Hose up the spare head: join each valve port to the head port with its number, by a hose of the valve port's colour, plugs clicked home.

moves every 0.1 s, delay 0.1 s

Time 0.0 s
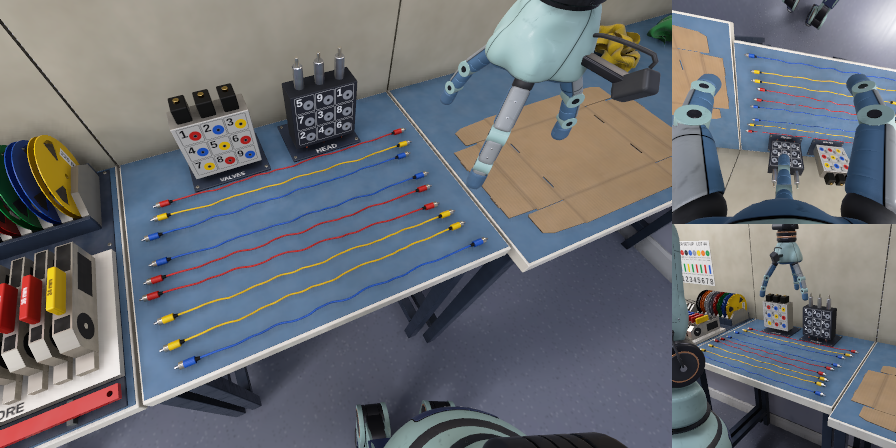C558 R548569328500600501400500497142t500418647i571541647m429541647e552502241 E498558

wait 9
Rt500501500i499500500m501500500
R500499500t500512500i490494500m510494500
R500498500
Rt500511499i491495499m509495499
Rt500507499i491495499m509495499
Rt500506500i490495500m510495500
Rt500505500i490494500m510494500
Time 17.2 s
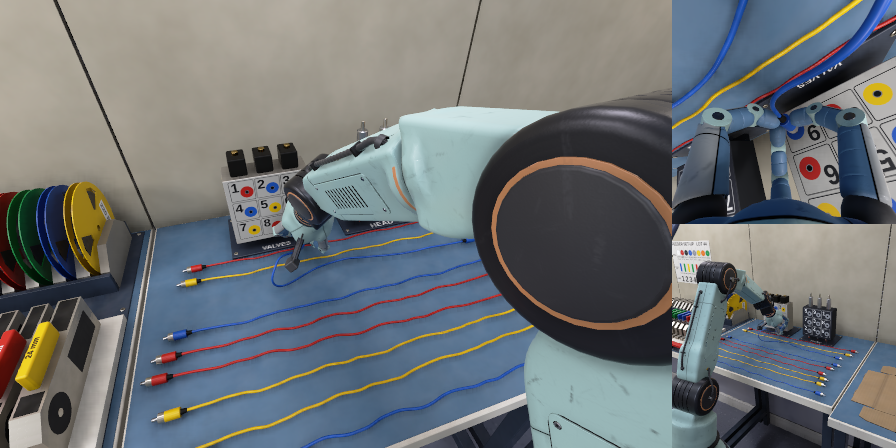C538 R483608384481577561433444550009t500487631i513508634m491497631e533521279 E482538

R500497502506495498500
hold
hold
Rt500504499i488494493m507503496
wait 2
R499499503t500510495i482490486m514499490
R500499503t500517489i474485475m522495480
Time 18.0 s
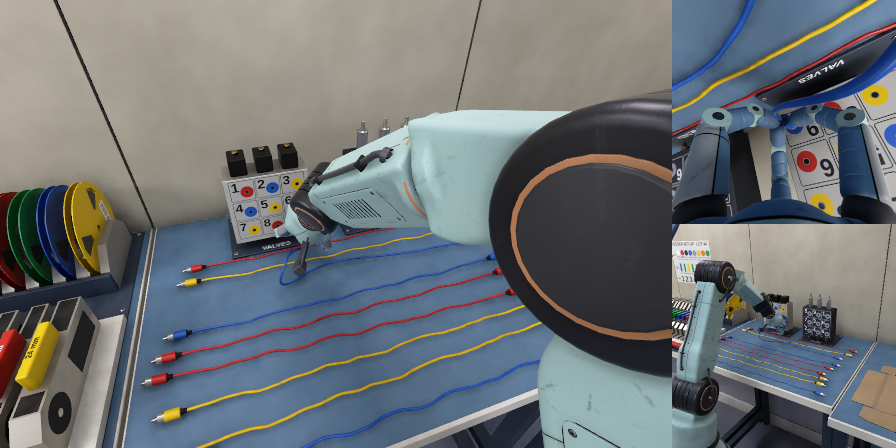C538 R484607385480573565429443542010t500487631i513509634m491497631e534520277 E482538

R501499503t500520484i469483467m526492472
R501499504t500519485i469482466m525493473
Rt500518486m525493474
Rt500518487
Ri470481467
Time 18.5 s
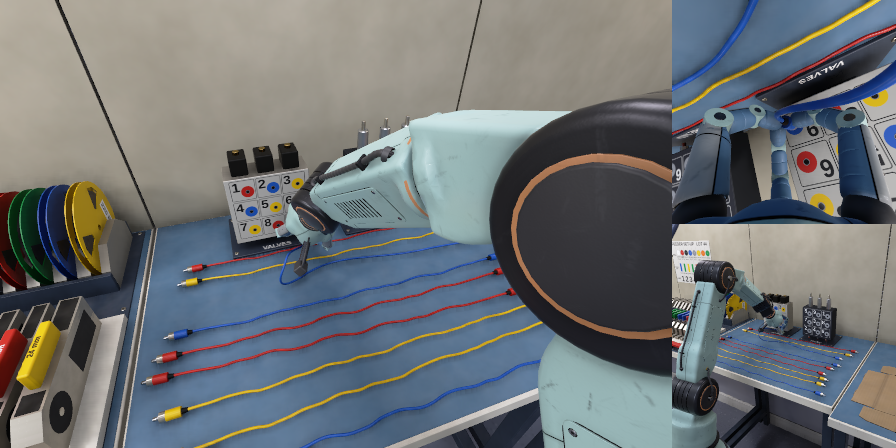C538 R484608385479573565429443541007t500489630i512510634m492497630e534520278 E482538

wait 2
R502499504499500500500
R501500504498500500500
R500500507
R499500510
R498499513t500518486i471480468
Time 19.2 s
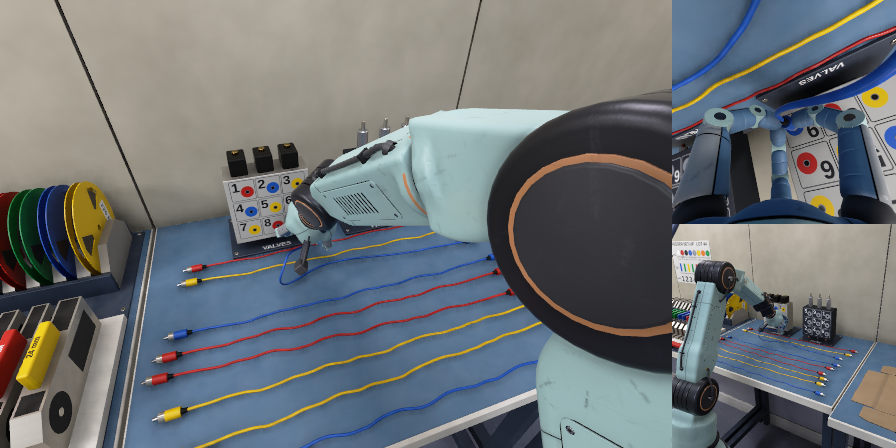C538 R484608385479575563428444542007t500489630i512510633m493497630e534520278 E482538

R498499515
R497499515
R498501513
R498500513
R499500512
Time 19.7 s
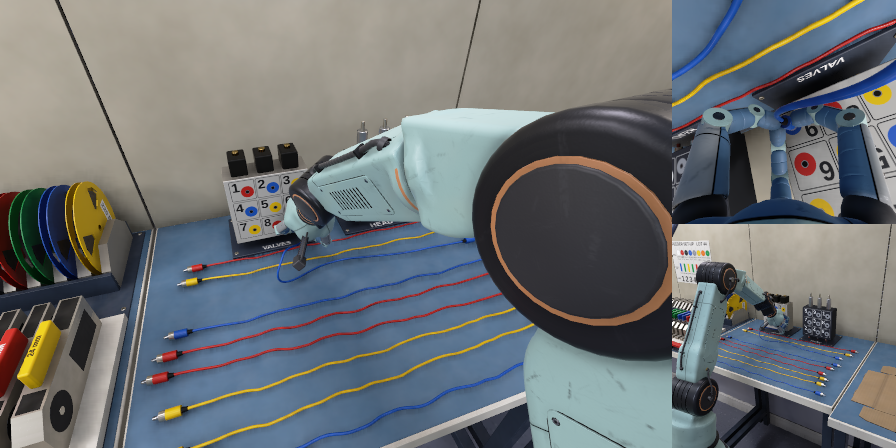C538 R483607387479575563428444542008t500488629i513508633m493496629e533521281 E482538

R500501507
R502501503
R503501501500501500500
R503500501
R502500501
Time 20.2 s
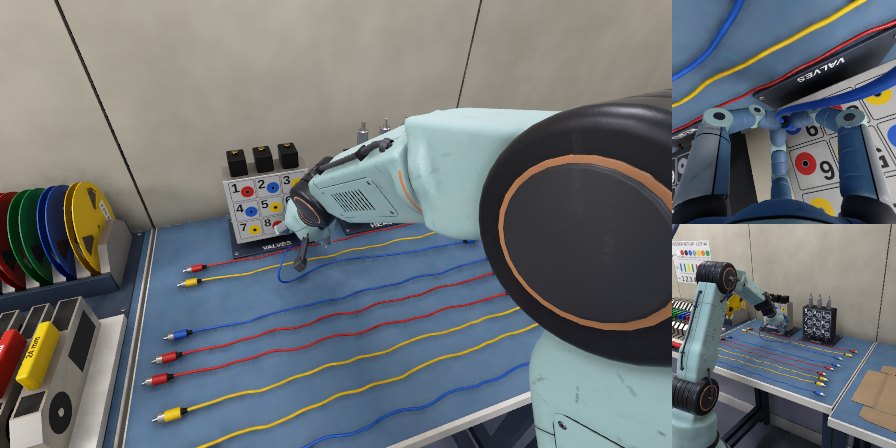C538 R483607386479574563428444542007t500489630i512510634m493497629e534520279 E482538

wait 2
Rt500510494i482488486m514496489
Rt500499500i499499500m501500500
Rt500498500i502501500m499501500
Rt500496500i503501500m497502500
Rt500492501i506503499m489508501
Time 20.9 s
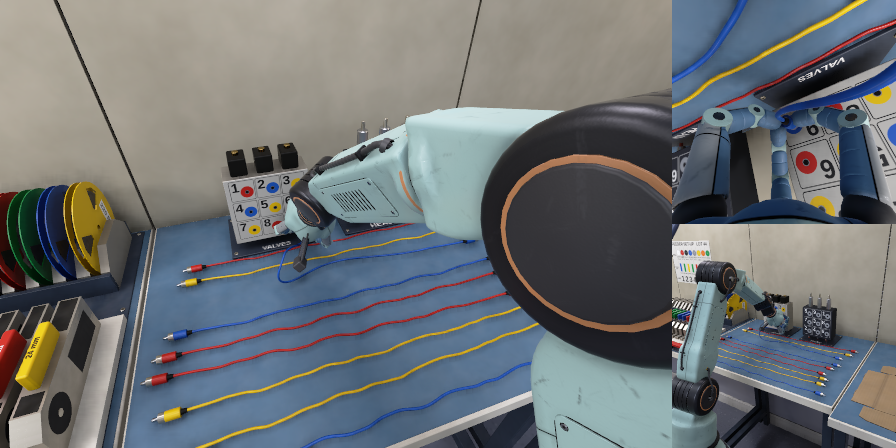C538 R483607386479574563429444542010t500488630i514511635m492497630e534520279 E482538

Ri506501498m490509501
R501500500t500495502i506500498m489510503
Rt500498501i501498499m491512504
Rt500499501m493512504
Ri498499500m496511503
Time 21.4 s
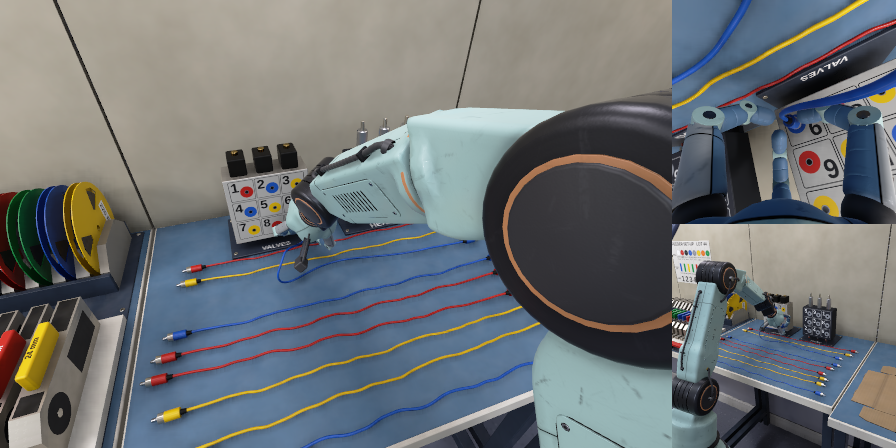C538 R484607386480574564429444543027t500480632i521512632m481505631e534520278 E482538

Rm497509503
Rm498509503
R498499500i498499500m499510503
R498498500
R499494496498499499500m500510503
R501489488496499498500m501510502
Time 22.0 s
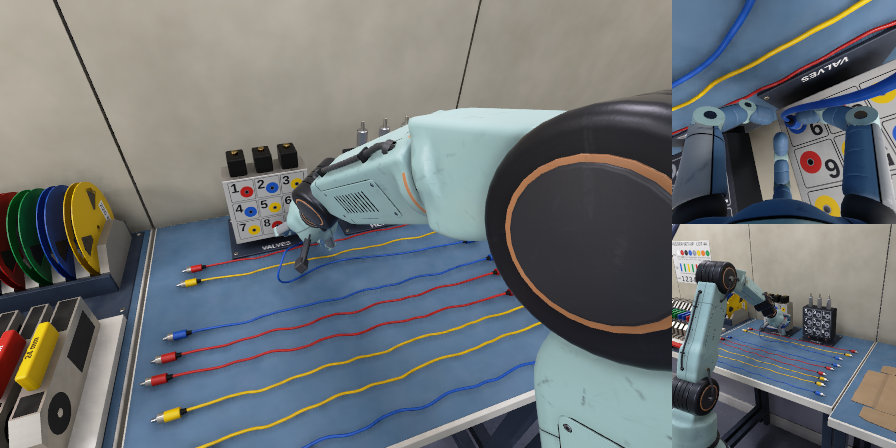C538 R484608386480574564429444543029t500479632i519512633m478508633e534520278 E482538

R500486478494497497500i498498499m503510501
R495487469493492495500i500499500m504506500
R487492463492486493500m502497499
R478499460492481491500m501493498
R472504459492478490500m501492498
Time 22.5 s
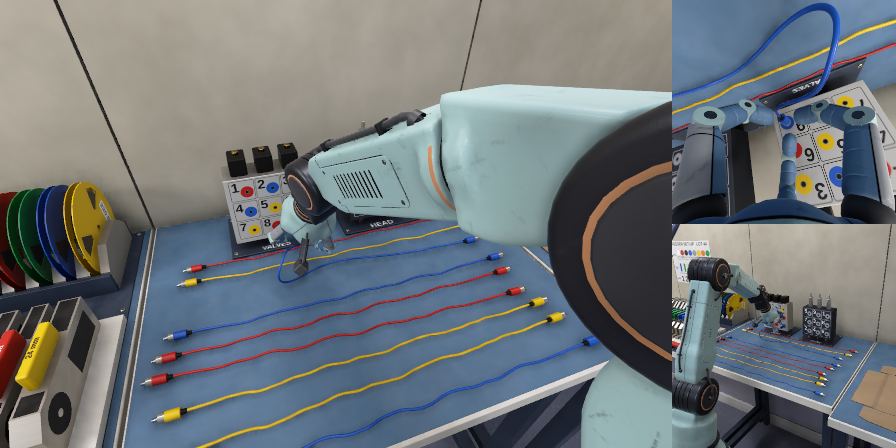C538 R481602370478583551418456537029t500479632i518510633m481517634e537516270 E482538

R470505458492476491500i500501500
R469505457492476491500
R469505457492476491500
R470505458492476490500
R470505458493476491500
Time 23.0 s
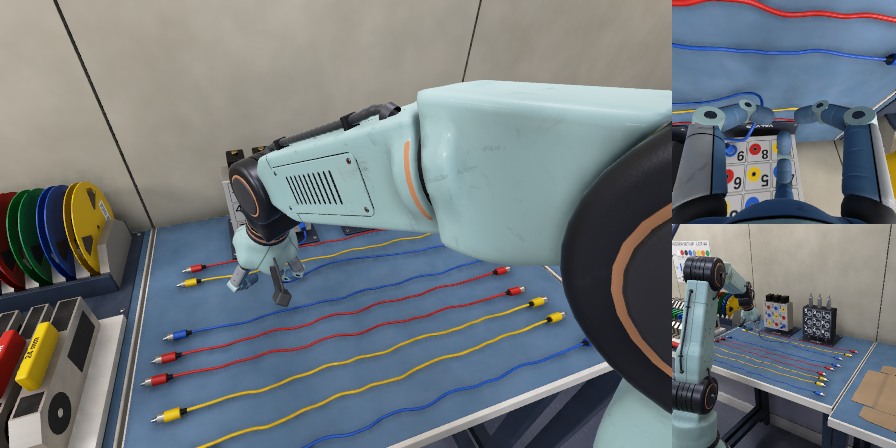C538 R466604349477592531404474506026t500479632i518511633m481511632e535516268 E482538

R469505457493476491500
R469504458492476491500
R470505459492476490500
R470506459493477491500
R473509463493479492500
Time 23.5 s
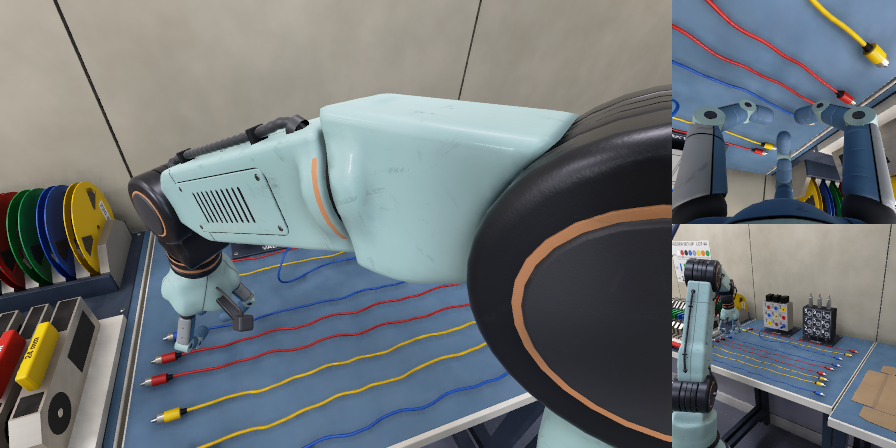C538 R450607325486598510407490465026t500479632i518511633m482511632e526519271 E482538

R477514469494482493500
R484517479496489496500
R493518491
R499514499499499500500
R501506501
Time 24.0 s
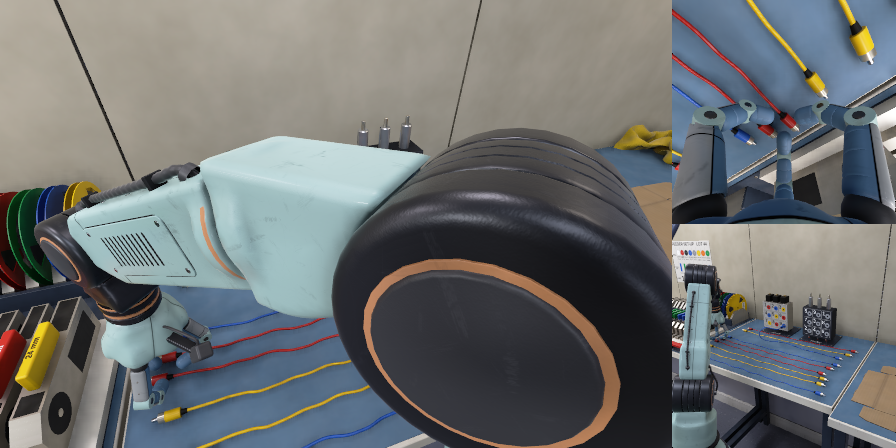C538 R439615311495600499419495442026t500479632i518511633m482511632e515524273 E482538

hold
hold
hold
hold
R493503502
R487506504
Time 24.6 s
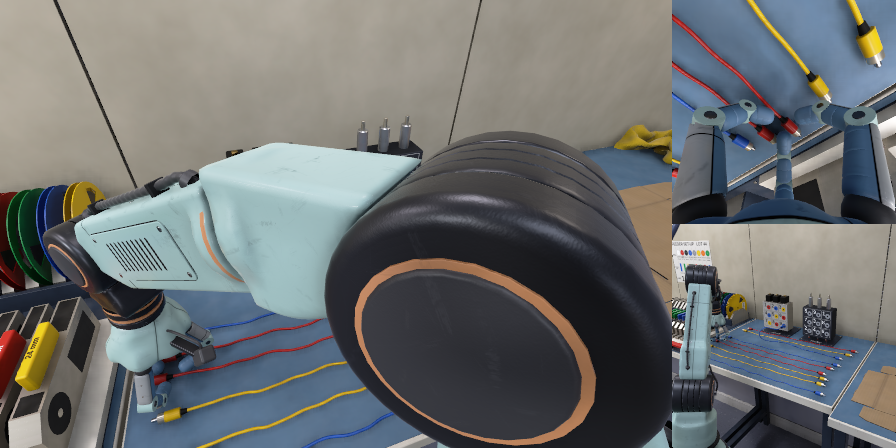C538 R439617311495600498419495442026t500479632i518511633m482511632e515524273 E482538

R488508505
R493509503
R497508501
R499507500
R500504500
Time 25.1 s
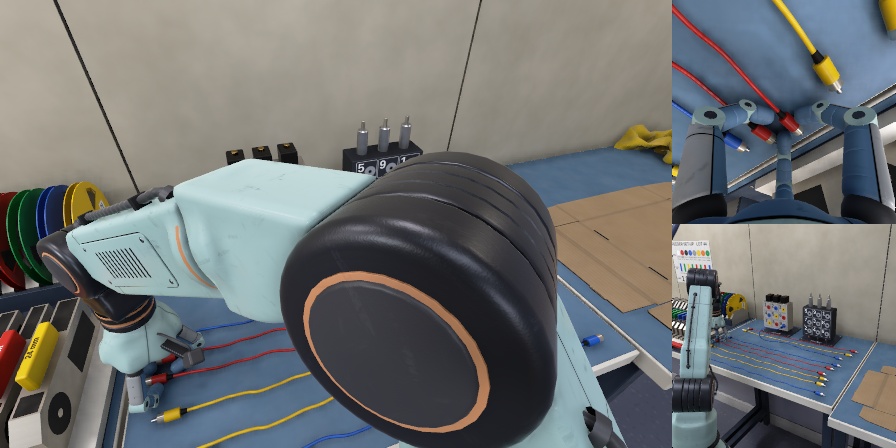C538 R435621312495600498419495442026t500479632i518511633m482511632e510528275 E482538

R500503500t500499501
hold
Ri501499500
Rt500503501i496497500m504498500
hold
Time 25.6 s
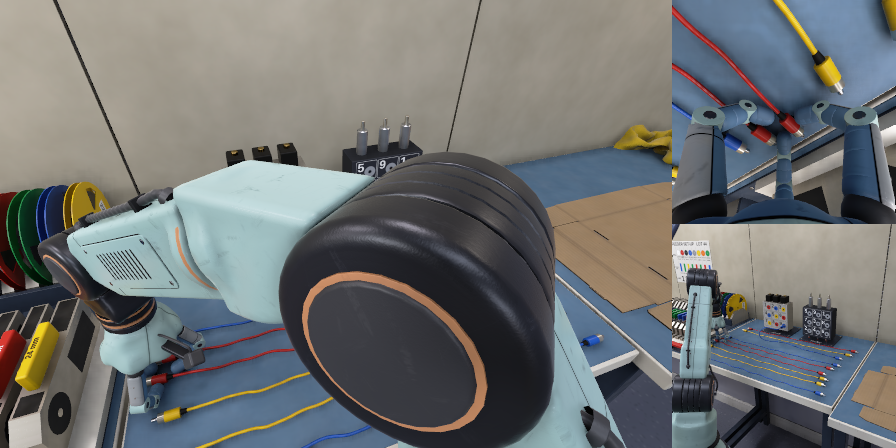C538 R435621313495600499419495442025t500480631i518511632m482510632e510528275 E482538

Rt500503501m504498500
Rt500503501i496497500m504497500
Rt500503501i501500500m500499500
Rt500499501i499500500m501500500
Rt500507495i488493491m512493491
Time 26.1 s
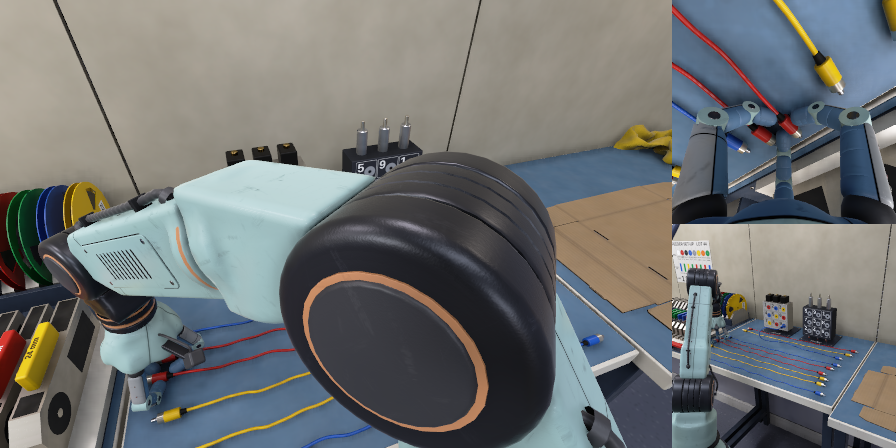C538 R435621313495600499419495442019t500483632i515509633m485508633e510528275 E482538

Rt500515489i478487481m522488481
Rt500521485i472484472m527485472
Ri473485474m525489477
Rt500516489i474483475m523493480
Rt500515490i476481476m523494481
